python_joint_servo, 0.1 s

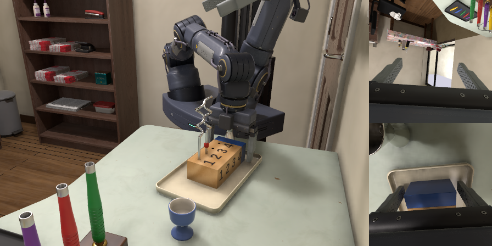R joints -65 86 14 32 -22 82 53, 287 380 825, 2 0 -100, -38 92 -1, 104. L joints 19 -6 -27 80 48 77 -83, 413 454 1190, 81 -40 -43, 44 90 -1, 110. Torso joints 415. Camera 808 924 1216, -53 -76 -39, -82 57 0
right.servo_j([-1.140, 1.505, 0.237, 0.556, -0.388, 1.427, 0.919])
right.gripper.move(0.104)
left.servo_j([0.335, -0.107, -0.476, 1.399, 0.832, 1.343, -1.451])
left.gripper.move(0.110)
torso.move(0.415)

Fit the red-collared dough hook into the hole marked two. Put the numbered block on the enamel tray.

right.servo_j([-1.141, 1.503, 0.237, 0.555, -0.387, 1.430, 0.919])
